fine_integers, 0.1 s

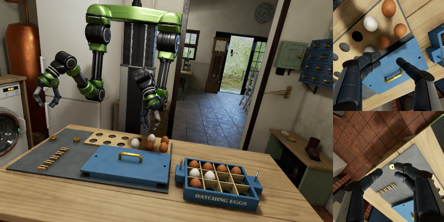R 467 -304 180, 11 -8 -99, -82 56 -14, 25, tips 0 -22 145, 12 20 146, -12 20 146. L 485 219 150, 5 6 -100, 62 78 8, 34, tips 0 26 145, 12 -25 147, -12 -25 147. Base. Camera 1275 336 501, -95 -6 -32, -10 99 12
46743,-30368,17967,-14377,27152,-1936,2523,0,-2185,14524,1152,2048,14636,-1151,2049,14637,48480,21930,15021,10232,29391,1164,3360,0,2584,14526,1152,-2502,14679,-1151,-2472,14668,0,0,0

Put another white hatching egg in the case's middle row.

46745,-30355,17972,-14378,27150,-1934,2529,0,-2211,14531,1152,2052,14608,-1151,2053,14608,47037,16232,12886,11632,28884,953,3350,0,2538,14525,1151,-2458,14672,-1151,-2410,14653,12,18,3
